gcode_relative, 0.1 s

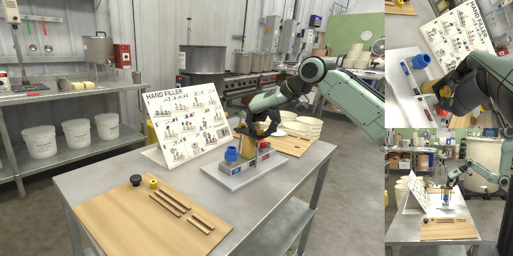R 508 -25 167, 15 -31 -94, 93 36 3, 16, tips 20 31 148, 21 78 149, 9 54 76, -14 52 67. Base. Camera 121 613 437, 71 -60 -36, -64 -77 3

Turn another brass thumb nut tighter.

G91 G1 X0.0 Y0.0 Z0.0 A0.2 B0.1 C3.7 S17.0
M100 (index) 0.0 0.9 0.1
